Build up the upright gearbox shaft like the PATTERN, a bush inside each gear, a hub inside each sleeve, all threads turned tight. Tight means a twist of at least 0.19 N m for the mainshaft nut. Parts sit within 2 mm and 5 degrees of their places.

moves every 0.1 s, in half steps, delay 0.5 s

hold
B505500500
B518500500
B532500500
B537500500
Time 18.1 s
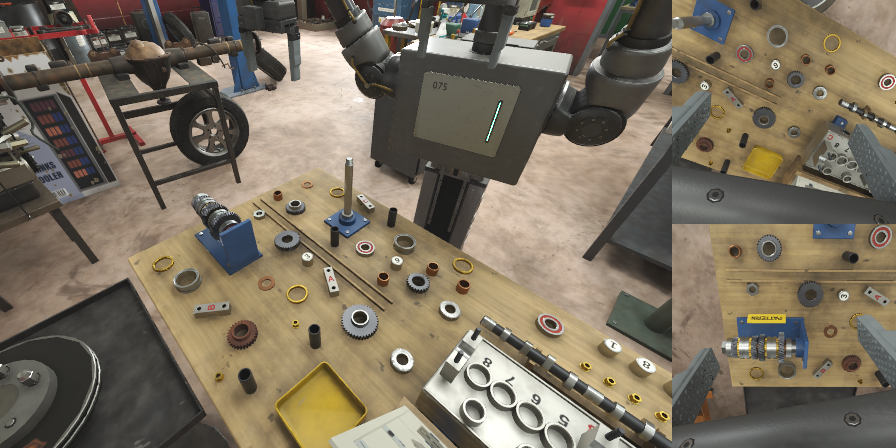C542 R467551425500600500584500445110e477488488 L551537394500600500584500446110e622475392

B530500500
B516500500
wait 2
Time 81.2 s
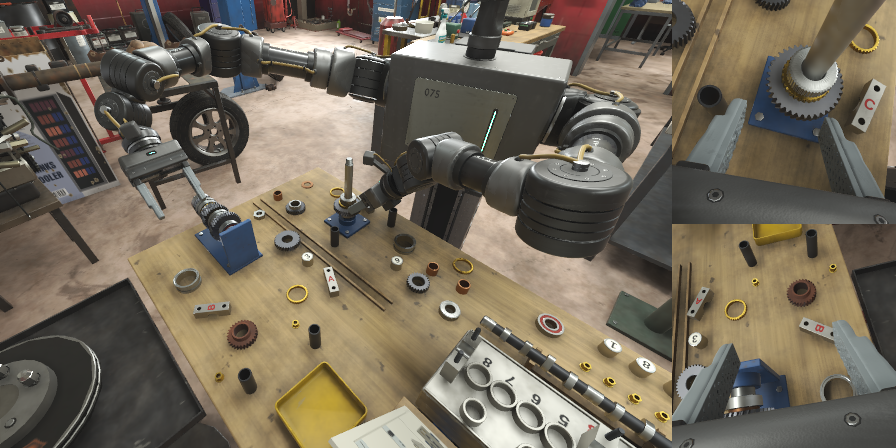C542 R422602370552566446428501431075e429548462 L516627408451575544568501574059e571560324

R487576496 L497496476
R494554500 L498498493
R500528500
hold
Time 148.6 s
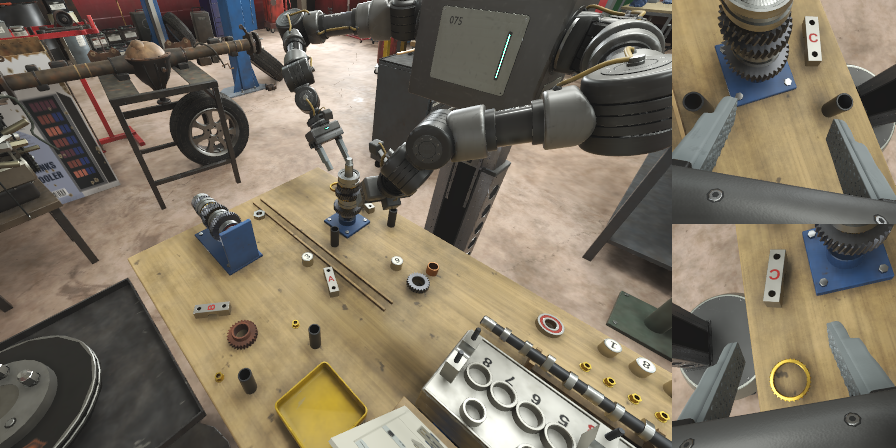C542 R504632464545576453427500431067e466553554 L525619403486579560597500523072e591537344

hold
hold
R501522503
R501542503
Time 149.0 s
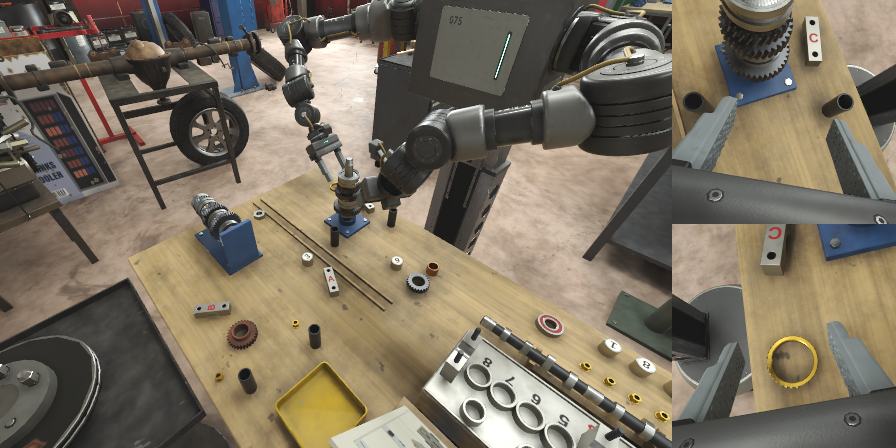C542 R503643467546575453428500430067e466558554 L524619403486579560597500523072e591537344

R501548503
R499540502
R499524502
R500508500
hold
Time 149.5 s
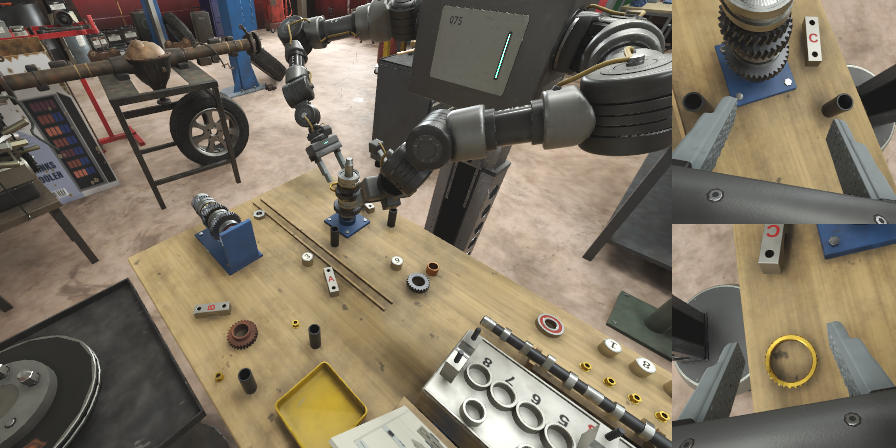C542 R503645468546576453428500430067e466559553 L525619403486579560597500523072e591537344

R500498500500500500473
hold
R500500500
hold
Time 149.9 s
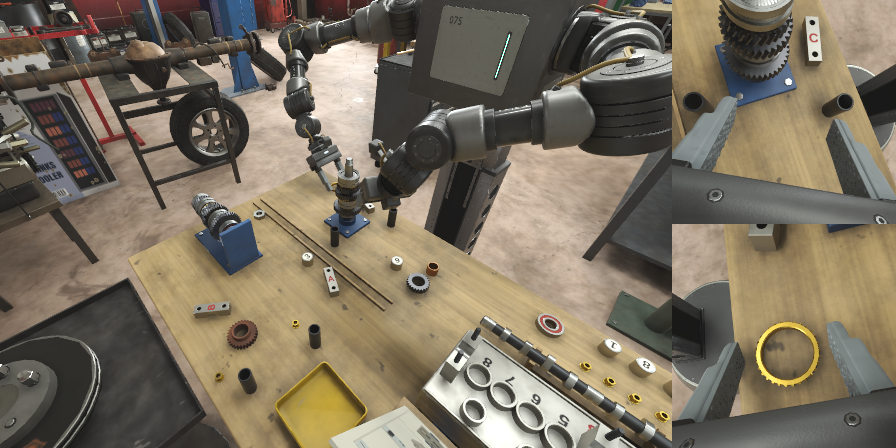C542 R503653468546575453428500430067e467563551 L524619403486579560597500523072e591537344

hold
hold
hold
hold
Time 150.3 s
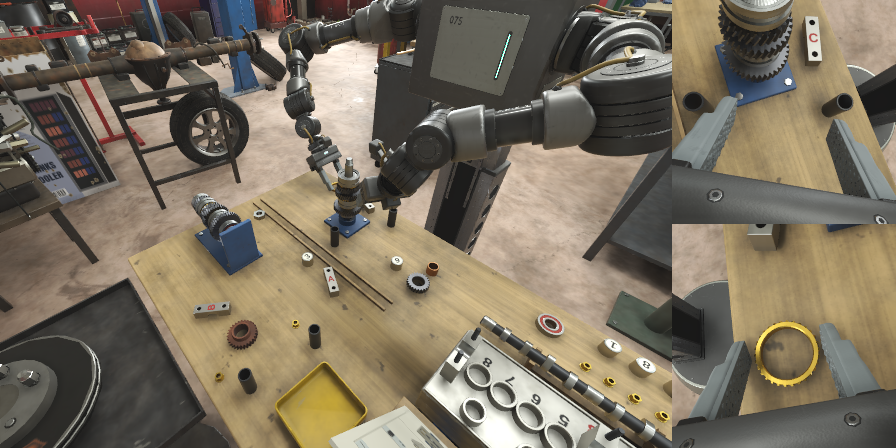C542 R503653468546575453428500430051e467563551 L525619403486579560597500523072e591537344

R501474498 L517508489
R501444498499502502500 L537516476
R501410489499506502500 L562528458497498501500
R506386479500508500500 L582536445494496499500
R507374468501508498500e491442504 L593540437495496497500
R507374461500510500500 L594542436495496497472
R506376454500510500500 L591544436494496499500
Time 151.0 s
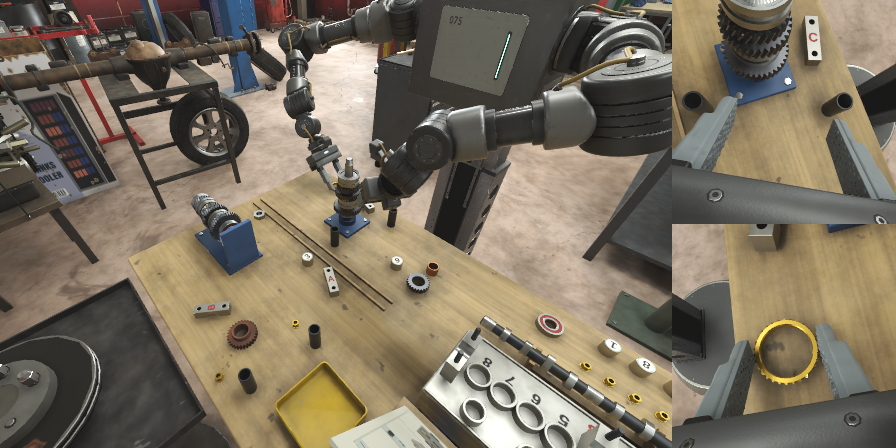C542 R503651468546575453428500430050e467562552 L526619402486579560597500523072e592537343

R508382446500510500500 L587544439494496499500
R513396426500510500500 L572548451495498497500
R516416407500510500500e473458408 L551550466496498498500
R517444387501510498500e472464383 L525548481
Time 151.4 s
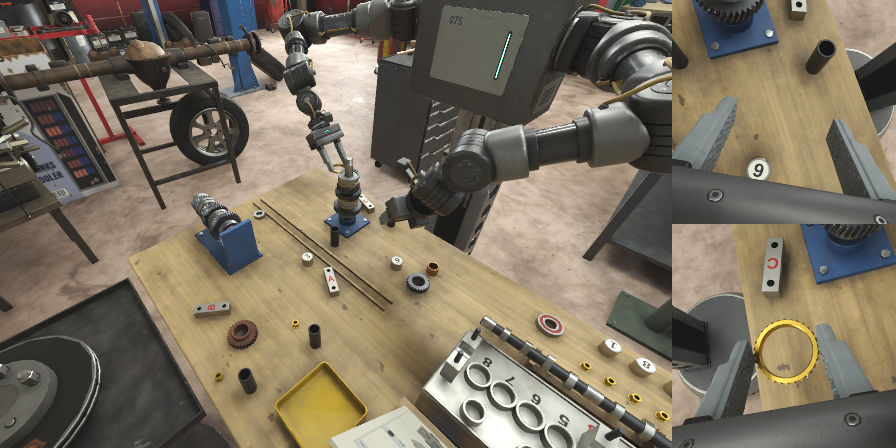C542 R504629464543576451425500434050e466552556 L541626392485581557597500526072e606539337

R516464380500510500500 L506538492
R515464391500510500500 L498522499498500499500
R512464414
R509488451497504501500 L501500503
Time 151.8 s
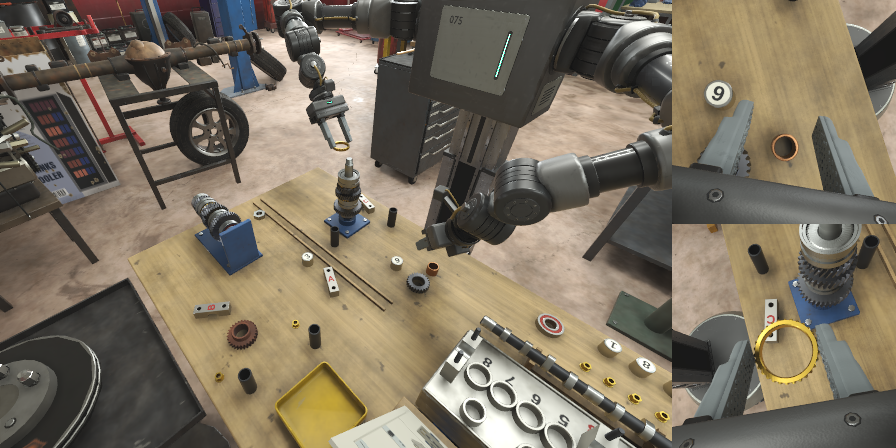C542 R505605452539576447420499440050e463542548 L559636380484583553596501528044e621542332

R506516480497502501500
R501522498
hold
hold
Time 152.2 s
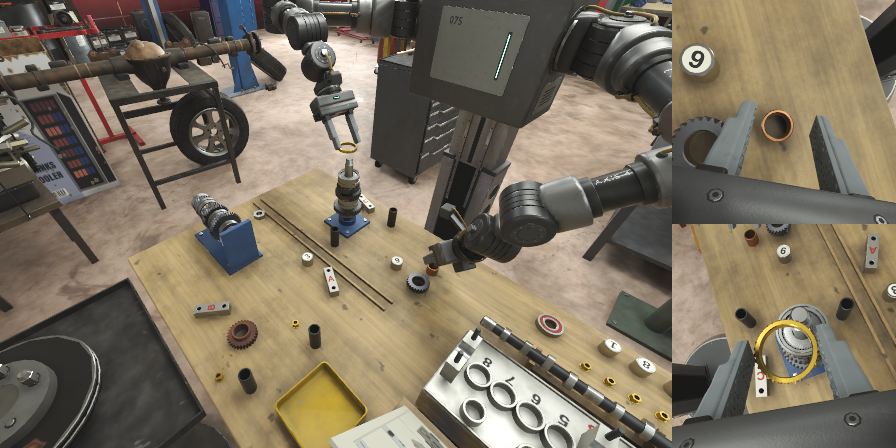C542 R509595429535576446416500446050e459536523 L562644377484584553596500529044e623546332

hold
hold
hold
R498504504
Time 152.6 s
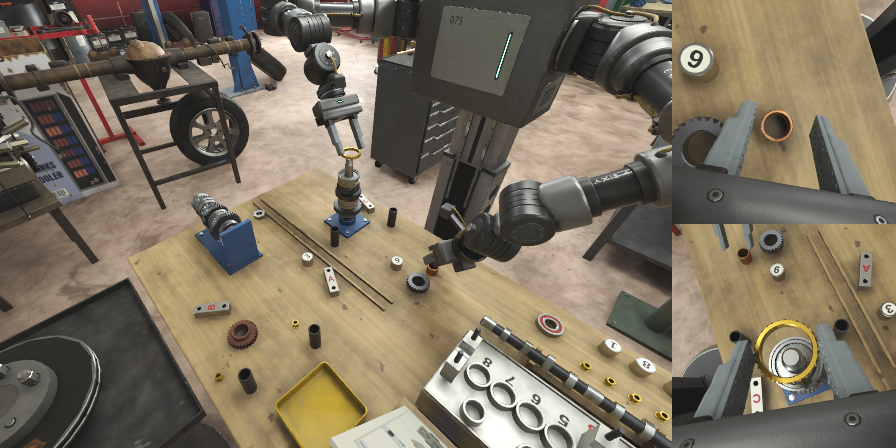C542 R510595422534576444415500448050e459537516 L562644377484584552596501529044e623546332

R495508504 L500502500
R498522504 L497516501
R500538500 L496530503
R500554500 L498536504
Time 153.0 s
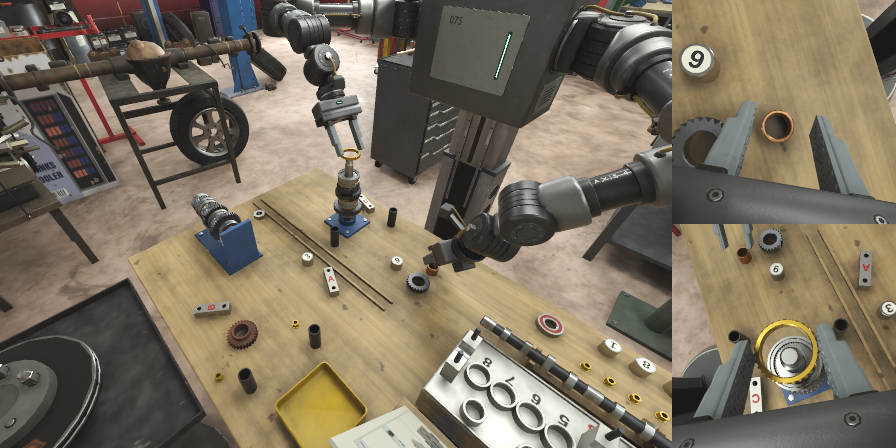C542 R510596422534576444415500448050e459537516 L562644377484584552596500529044e623546332

R498558499 L500530500500500500473
R500548500e502524496 L500518500
R502530501e501512498
R501514503e501506498
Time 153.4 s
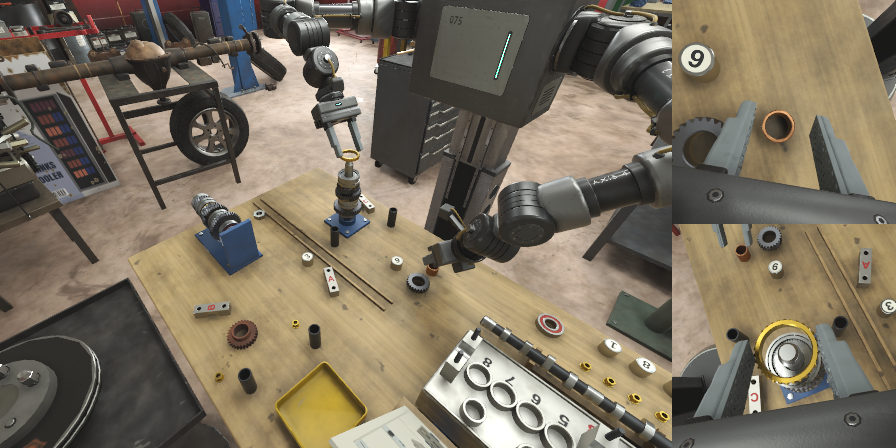C542 R510598423534576444415500448050e459538517 L562645377484584552596500529044e622547332

Re499506502 Le493494501
hold
hold
hold
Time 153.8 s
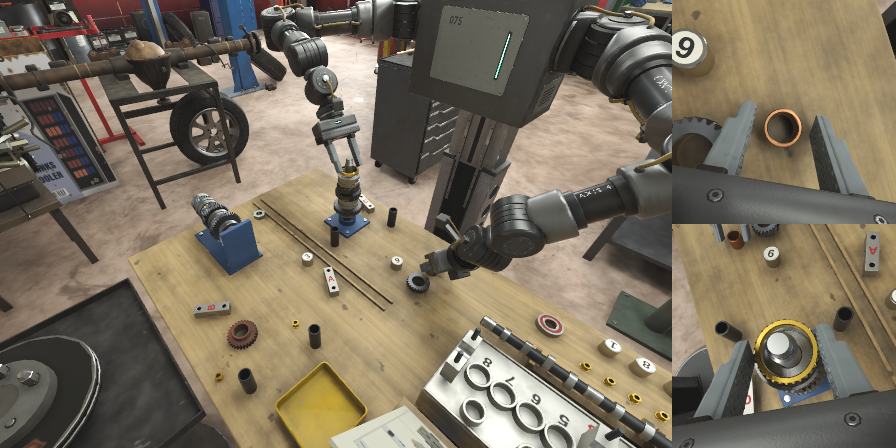C542 R510609422534576444415500447050e459545516 L561651378484584552596500529042e620551333

hold
hold
R500500500500500500500
hold
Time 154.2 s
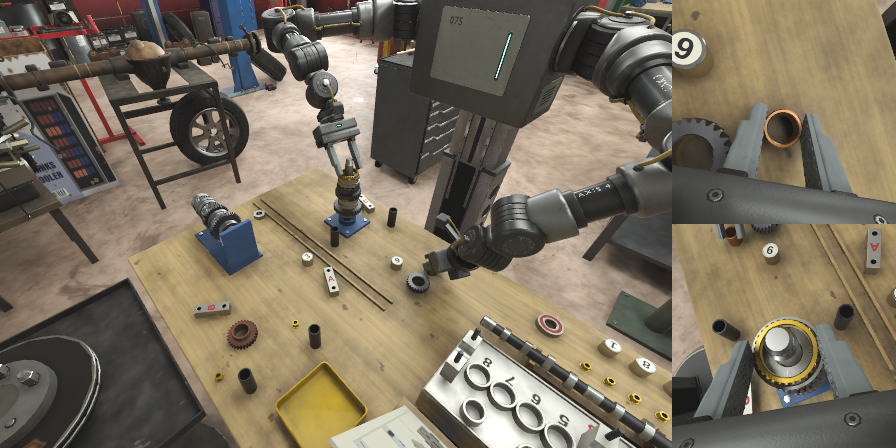C542 R510610423534576444415500448050e459546516 L561651378484584552596500529028e620551333

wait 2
R500500500500500500514 L500472500
L500442500
R498500504 L496408503500498500500
R495498509500500500504 L489390512
R486494522 L465390534501498498500
R475492532 L440408557501496498500
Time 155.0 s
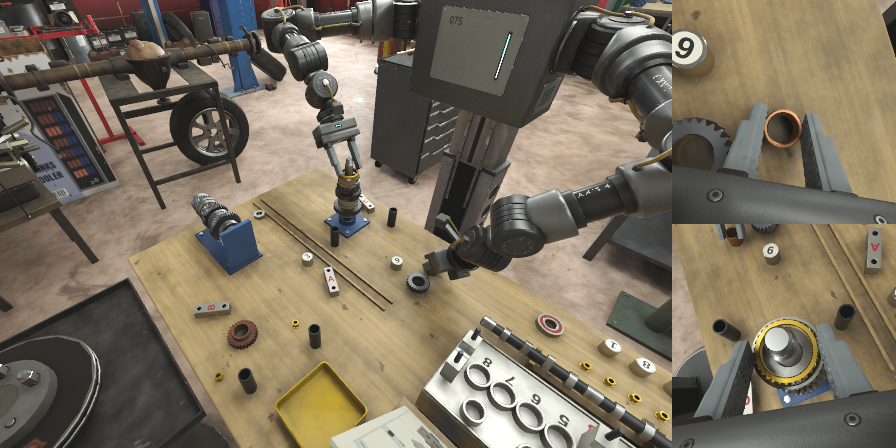C542 R510610423534576444415500448050e459546516 L561651378484584552596500529028e620551333

R447494533500504500500 L420420573e427454519
R421500523500506500500 L413430577500496500500
R406510486500506500500 L413434579
R403518448500506500500 L413436577500496500500
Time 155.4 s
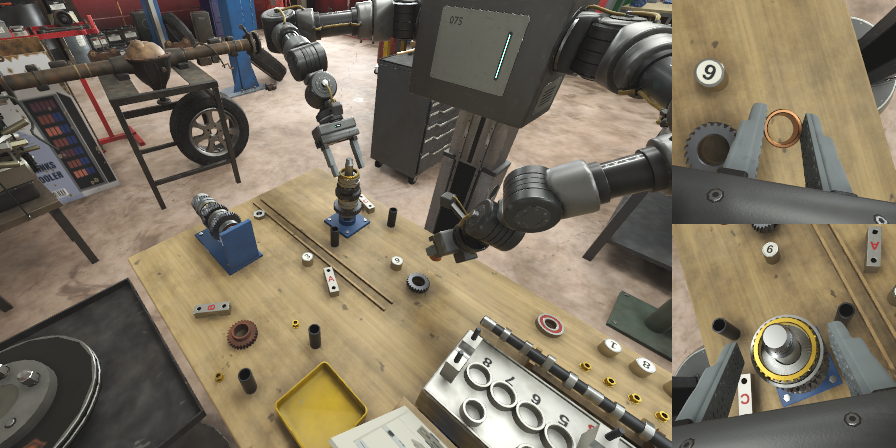C542 R509610423535576444415500448068e459546517 L560634378483584552595501530028e624540332

R400520427500506500500 L414434575502496501500
R403522426500506500500 L415434573502496501500
R418532440499506502500e503508441 L414434575
R435542456499506502500 L414434580499496502500
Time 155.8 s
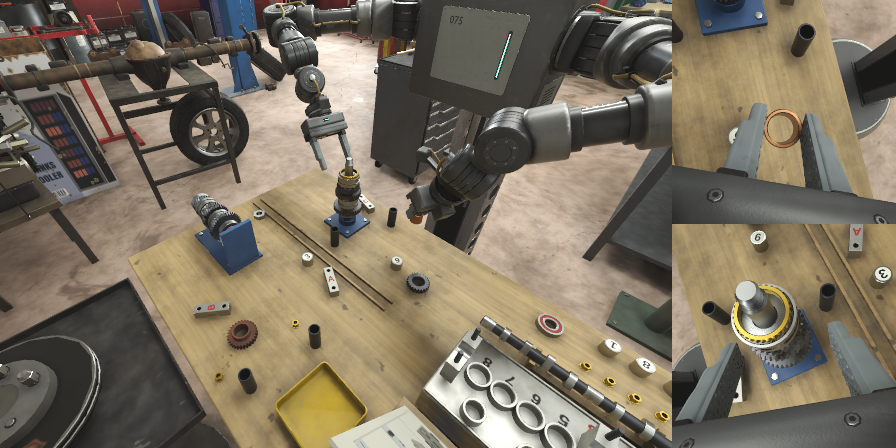C542 R499609429533576443414500450068e459545527 L545616392482584551595500532028e611530335

R455538470 L424444574
R471528478 L435456561
R487514486 L459490535
L484518514502498501500
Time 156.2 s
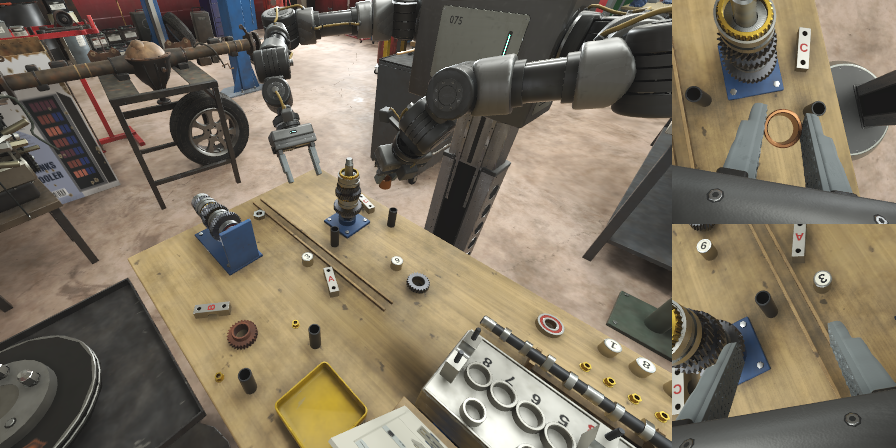C542 R481613418532575442412501452068e459546518 L530604406481584551594500535028e593524344

R501500498 L496522503
Le499500502
hold
hold
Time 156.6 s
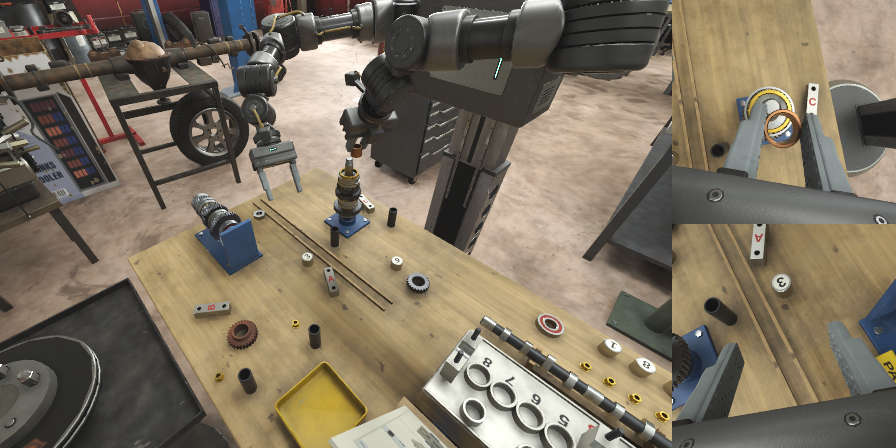C542 R468620410530575441411500455068e460549509 L512592422480584550593500537028e578518356

hold
L502502501
L502506501
L502516501
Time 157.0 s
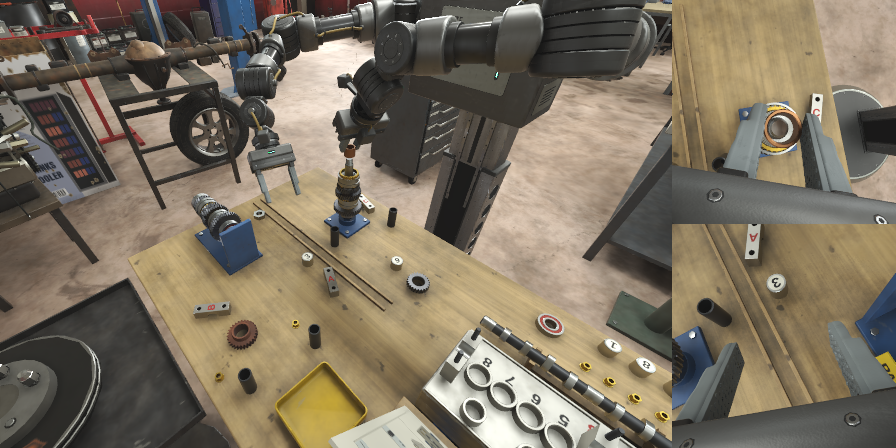C542 R467621409529575441411500455068e461550508 L508594425480584551593500537028e576520358

L502522501
L502526501
L500528500
L500536500
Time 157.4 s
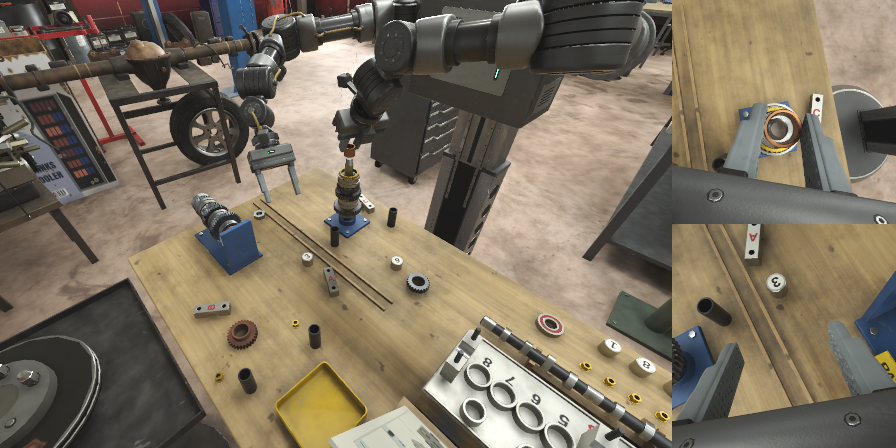C542 R467621409529575441411500455068e460550508 L508594425480584551593500537028e576519358

L500544500
L502544501
L502534501
L502518501
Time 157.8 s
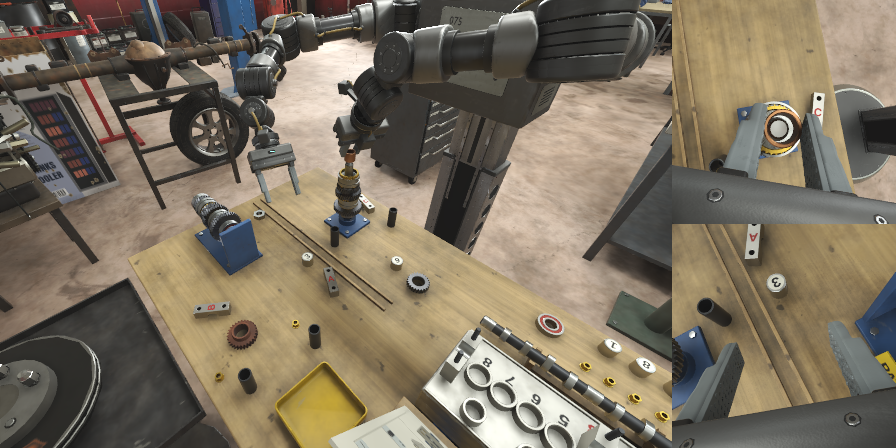C542 R467621409529575441411500455068e460550508 L509597426480584551593500537028e575522358

hold
L502502501
hold
hold
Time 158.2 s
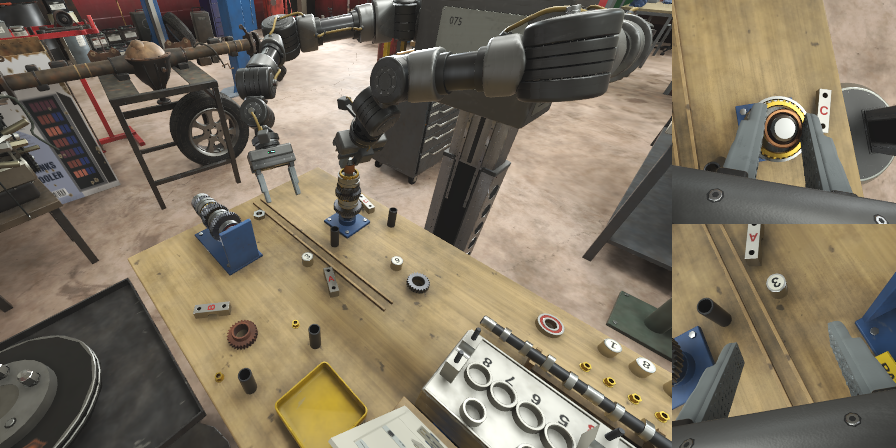C542 R467621409529575441411500455068e460550508 L508606425480584551593500537028e574528358

L500500500
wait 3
L500500500500500500513
hold
hold
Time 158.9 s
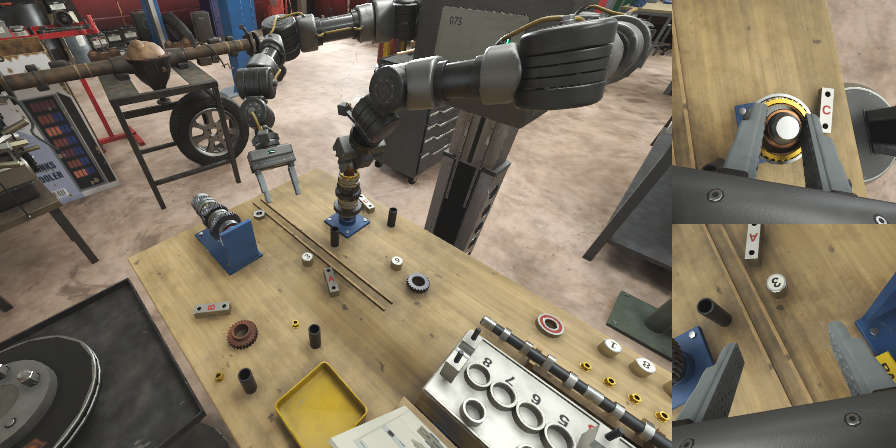C542 R467621409529575441411500455068e460550508 L508609425480584551593500537028e573529358

hold
hold
L504498497
R509498496 L507496486500500500526
R528490485 L515490467
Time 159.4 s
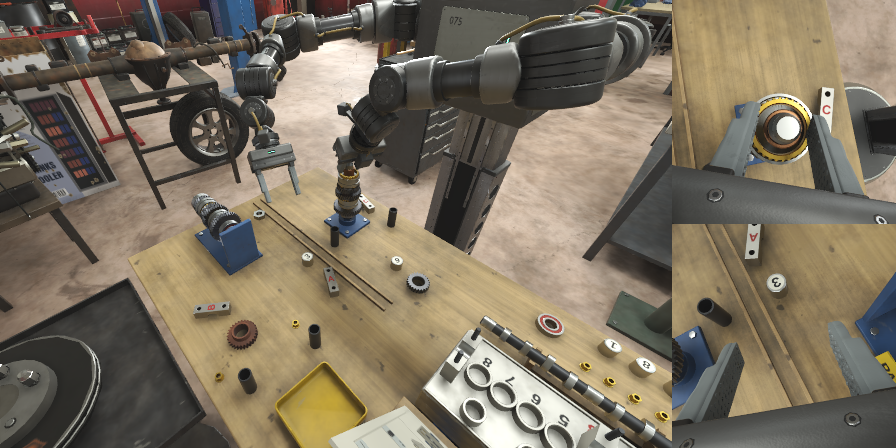C542 R467621409529575441411500455068e460550508 L508609425480584551593500537041e573529358

R553480471502500501500 L530490446500498500500
R576470456504500502500 L558496426502494501500
R594466447505498503500 L584508415504492502500
R607466440 L599520411504488502500
R609474441505498503500 L605526419504488502500
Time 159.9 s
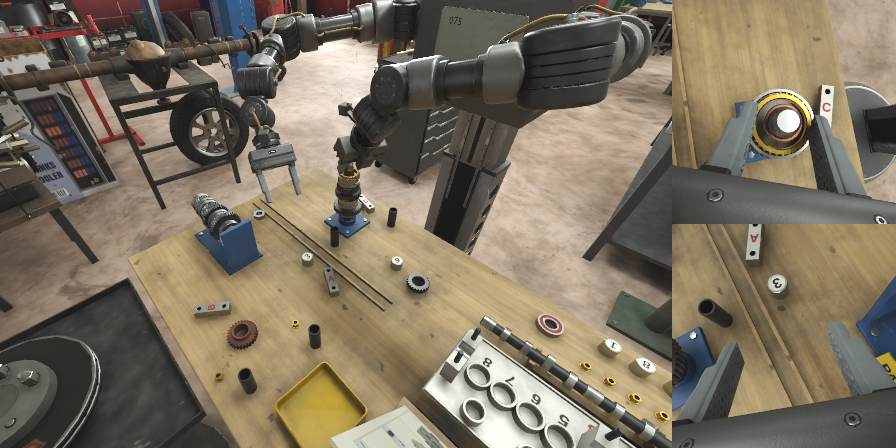C542 R468621408529575441411500455068e460550508 L509608424480584551593500537049e574529358

R609484441505498503500 L604530423504488502500e623516444
R608490443505498503500 L601530426504488500500
R609498441504498502500 L601530426504486500500
R610506439504498502500 L604530423504486502500
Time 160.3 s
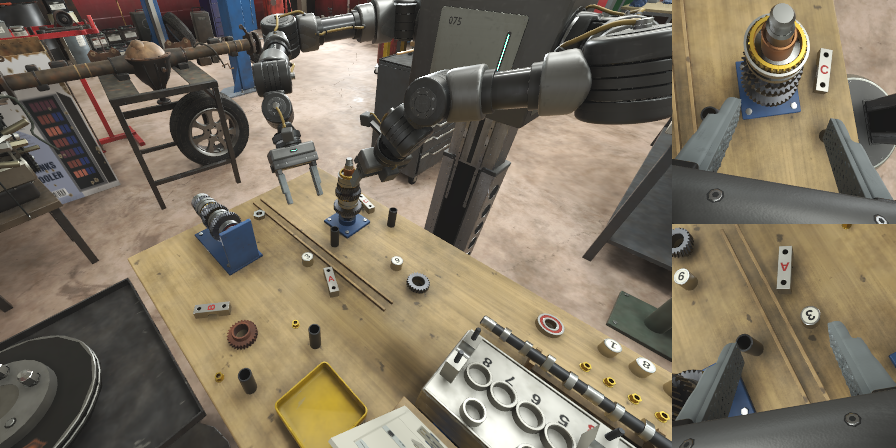C542 R482616401529577443411500455068e462548501 L520608410477583551591500541067e588529346

R609520441505498503500 L605530421504488502500
R607534445 L605530421504488502500
R602550446503498504500 L604532423504488502500e628512505
R591564450503498504500 L604532425504486502500
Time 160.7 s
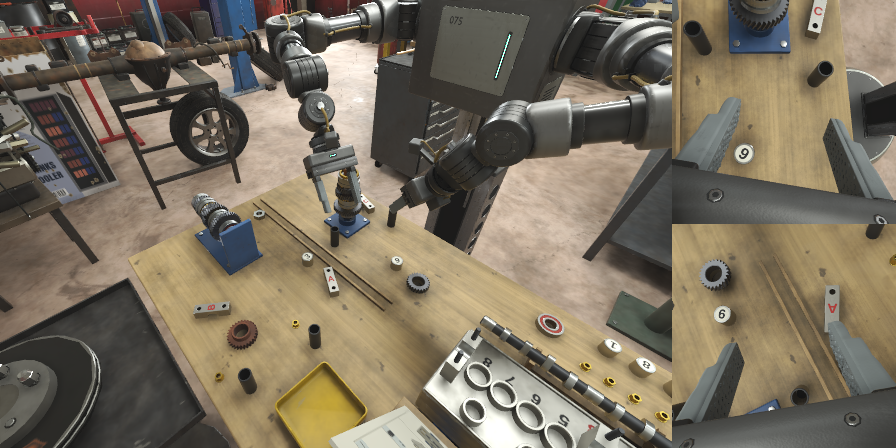C542 R505612388528579446411500454068e467546484 L541614393471581551587500549067e614533334

R584574455505500503500 L601530426504486502500
R574580461504500502500 L604530425504488502500
R558576469 L603530422502488501500
R540570478502500501500 L603532422502488501500
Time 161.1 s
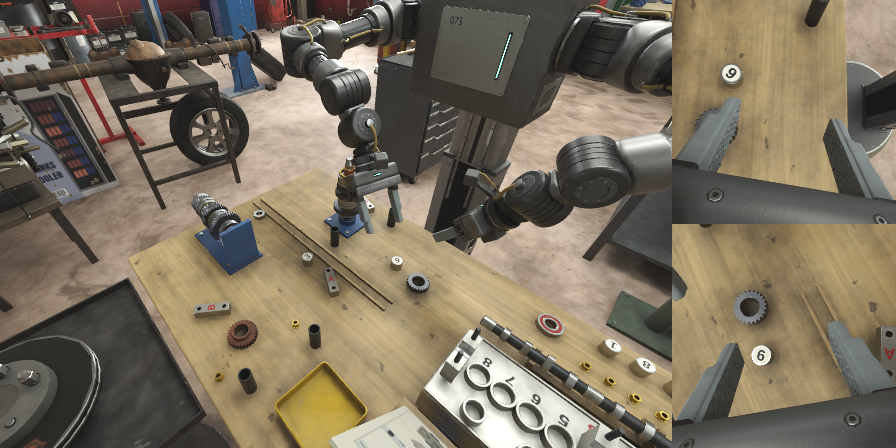C542 R530617374528582449412500452068e479548464 L566621375464579550581500558067e643538330

R518556491 L602532424504488502500
R503540499 L596534430504488502500
R497520501497500501500 L584536437
R497506501 L564542454500496500500
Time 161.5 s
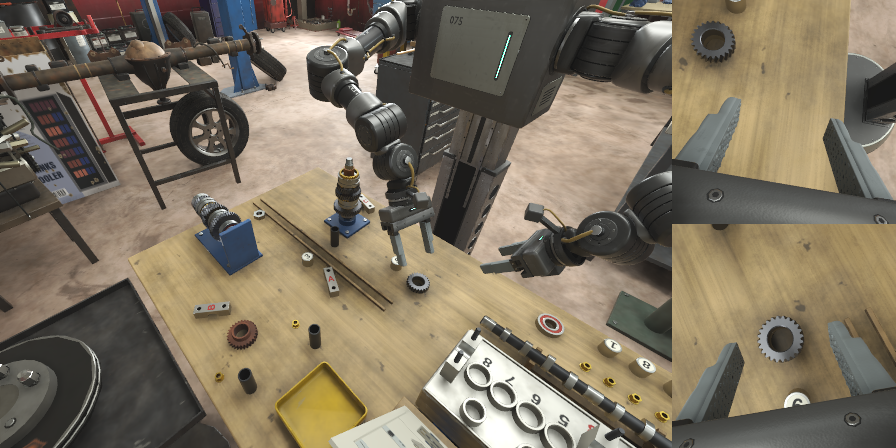C542 R548633364527584452413500451068e495557450 L588628359458577548575500566067e668540334

L532546476
L508540493
L498522499
hold
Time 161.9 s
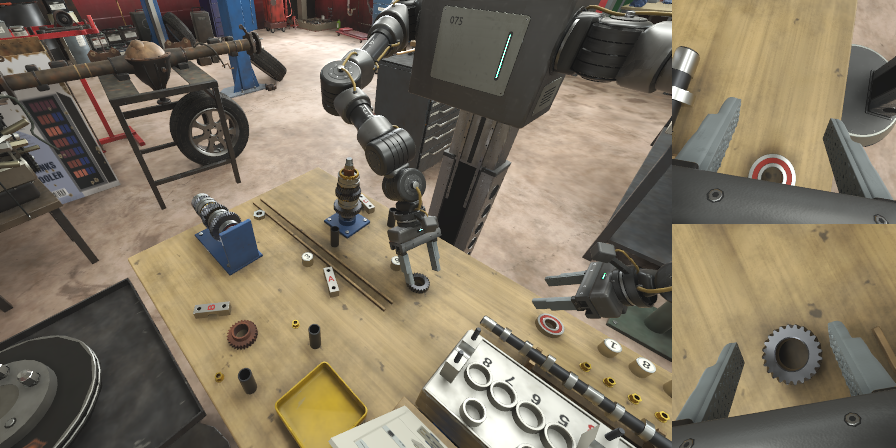C542 R552643362526584453413500451068e503565446 L609635343453575546569500572067e684543341

hold
hold
hold
R497516501
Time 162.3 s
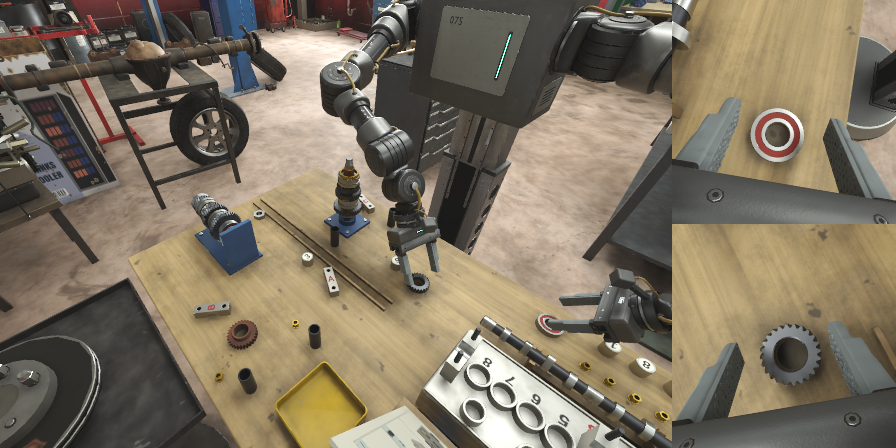C542 R551644362526584452413500451068e503566447 L616643338452575546569500573067e684545341

R496532503
R499536502 L499500502
R499528502
R500516500
